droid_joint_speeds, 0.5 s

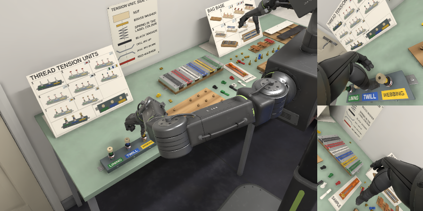R joints 34 91 -20 126 -103 71 -142, 440 -358 292, 0 0 -100, 100 0 0, 81, tips 13 -10 103, 18 89 104, 3 90 105, -11 90 102, -24 88 86. L joints 89 73 -115 109 42 -46 71, 509 364 84, 0 0 -100, -98 -19 0, 37, tips 12 -11 105, 20 -60 105, 6 -61 106, -8 -34 55, -18 -33 50. Torso joints 779. Base. Camera -156 874 933, 54 -53 -65, -72 -69 -4

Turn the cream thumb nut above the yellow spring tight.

[0.00, 0.03, 0.00, 0.01, 0.01, -0.02, 0.01, 0.00, 0.000, 0.000, 0.000, 0.000, 0.000, 0.000, 0.000, 0.000, 0.000, 0.000, 0.000, 0.000, 0.000, 0.000, 0.000, -0.05, -0.07, 0.05, 0.11, -0.11, -0.14, 0.18, 0.62, 0.005, -0.006, -0.001, 0.000, 0.000, 0.000, 0.000, 0.000, 0.000, 0.000, 0.000, 0.000, 0.000, 0.000, 0.000, 0.000, 0.000, 0.000, 0.000]
